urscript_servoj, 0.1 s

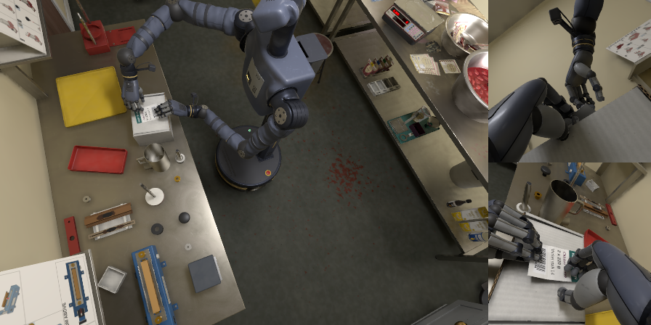R joints 81 43 -88 80 -75 57 147, 597 -170 1004, -9 -2 -100, 44 89 -6, 28, tips 15 25 124, 21 68 125, 4 68 125, -13 69 121, -27 70 109. L joints 21 -1 -68 78 -98 -61 106, 537 -128 988, 95 -14 -26, -26 4 -96, 0, tips 17 -40 123, 17 -51 125, 4 -50 124, -12 -45 120, -28 -49 109. Torso joints 776. Base. Camera 493 570 2062, -22 -27 -94, -92 36 11
servoj([1.4077, 0.7488, -1.5385, 1.3884, -1.3059, 0.9866, 2.5695]) # right
rq_move(180) # right
set_thumb([0.015, 0.025, 0.124]) # right
set_index([0.021, 0.068, 0.125]) # right
set_middle([0.004, 0.068, 0.125]) # right
set_ring([-0.013, 0.069, 0.121]) # right
set_little([-0.027, 0.070, 0.109]) # right
servoj([0.3663, -0.0233, -1.1911, 1.3616, -1.7043, -1.0670, 1.8456]) # left
rq_move(255) # left
set_thumb([0.017, -0.040, 0.123]) # left
set_index([0.017, -0.051, 0.125]) # left
set_middle([0.004, -0.050, 0.124]) # left
set_ring([-0.012, -0.045, 0.120]) # left
set_little([-0.028, -0.049, 0.109]) # left
set_torso([0.776])
set_base([0.000, 0.000, 0.0000])

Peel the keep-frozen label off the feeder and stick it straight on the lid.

servoj([1.3842, 0.7233, -1.5446, 1.3688, -1.3197, 0.9574, 2.5678]) # right
set_thumb([0.015, 0.026, 0.124]) # right
set_middle([0.004, 0.067, 0.125]) # right
set_little([-0.027, 0.071, 0.109]) # right
servoj([0.3672, -0.0249, -1.1924, 1.3568, -1.7067, -1.0692, 1.8478]) # left
set_thumb([0.020, -0.057, 0.116]) # left
set_index([0.020, -0.034, 0.118]) # left
set_middle([0.004, -0.047, 0.124]) # left
set_base([0.000, 0.000, -0.0002])
